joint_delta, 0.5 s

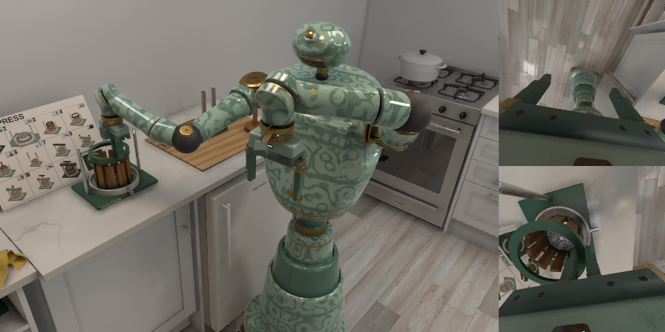R joints 78 3 69 85 55 141 49, 417 -551 164, 0 0 -100, 9 100 0, 14. L joints 130 23 -107 73 163 -121 89, 505 144 379, 0 0 -100, 0 -100 0, 110. Torso joints 396. Base. Camera 1154 562 894, -68 -51 -52, -61 79 2

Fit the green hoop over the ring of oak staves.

R469501497502535497515486 B500500500
